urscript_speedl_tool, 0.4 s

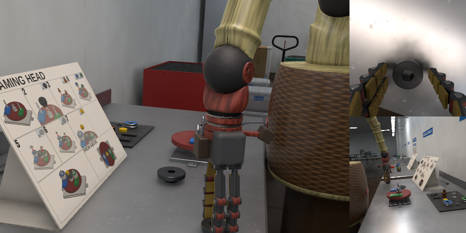R 92 342 628, 0 100 0, -23 0 97, 70. Camera 373, 1 23 97, 100 -5 0

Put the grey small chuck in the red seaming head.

speedl(in_tool([-0.001, 0.000, 0.004, 0.00, 0.00, 0.00]), a=5)
rq_move(181)
